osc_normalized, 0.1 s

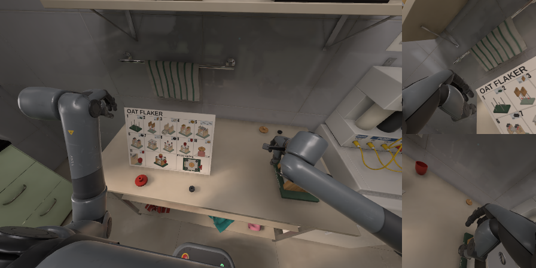R 502 -230 165, 1 -1 -100, 98 -20 1, 28, tips 17 16 124, 26 77 125, 6 44 75, -13 40 67. L 500 421 317, 32 10 -94, -91 -24 -34, 14, tips 16 -31 123, 25 -62 124, 6 -62 124, -13 -40 66. Base. Camera 129 13 649, 68 11 -73, 16 -99 0

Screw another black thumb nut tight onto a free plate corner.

[-0.055, 0.121, -0.038, 0.004, 0.006, 0.029, 0.42, 0.000, 0.000, 0.000, 0.000, 0.000, 0.000, 0.000, 0.000, 0.000, 0.000, 0.000, 0.000, 0.000, 0.000, 0.000, 0.000, 0.000, 0.000, 0.70, 0.000, 0.000, 0.000, 0.000, 0.000, 0.000, 0.000, 0.000, 0.000, 0.000, 0.000, 0.000, 0.000, 0.000, 0.000]
